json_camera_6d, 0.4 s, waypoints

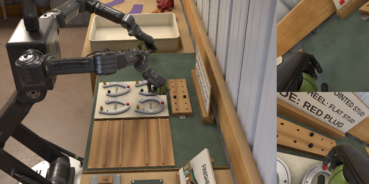R 94 14 1881, 3 85 53, 93 17 -33, 13, tips 17 27 107, 18 66 107, 7 44 74, -10 40 66, -22 39 59. L 52 -217 2246, 3 85 53, -100 3 1, 13, tips 17 -27 106, 17 -67 108, 6 -43 74, -10 -40 66, -21 -39 59. Base. Camera 1076, -4 -84 -54
{"right": {"position": [0.094, 0.014, 1.881], "rotation": [0.376, -0.503, 0.778, 0.926, 0.175, -0.334], "gripper": 0.013, "thumb": [0.017, 0.027, 0.107], "index": [0.018, 0.066, 0.107], "middle": [0.007, 0.044, 0.074], "ring": [-0.010, 0.040, 0.066], "little": [-0.022, 0.039, 0.059]}, "left": {"position": [0.052, -0.217, 2.246], "rotation": [0.010, 0.526, -0.850, -0.999, 0.035, 0.010], "gripper": 0.013, "thumb": [0.017, -0.027, 0.106], "index": [0.017, -0.067, 0.108], "middle": [0.006, -0.043, 0.074], "ring": [-0.010, -0.040, 0.066], "little": [-0.021, -0.039, 0.059]}, "base": [0.000, 0.000, 0.000]}

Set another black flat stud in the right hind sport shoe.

{"right": {"position": [0.172, 0.008, 1.903], "rotation": [0.299, -0.522, 0.799, 0.953, 0.128, -0.273], "gripper": 0.013, "thumb": [0.017, 0.027, 0.107], "index": [0.018, 0.066, 0.107], "middle": [0.007, 0.044, 0.074], "ring": [-0.010, 0.040, 0.065], "little": [-0.021, 0.039, 0.060]}, "left": {"position": [0.052, -0.217, 2.246], "rotation": [0.010, 0.526, -0.851, -0.999, 0.035, 0.010], "gripper": 0.013, "thumb": [0.017, -0.027, 0.106], "index": [0.017, -0.067, 0.108], "middle": [0.006, -0.043, 0.074], "ring": [-0.010, -0.040, 0.065], "little": [-0.021, -0.039, 0.059]}, "base": [0.000, 0.000, 0.000]}
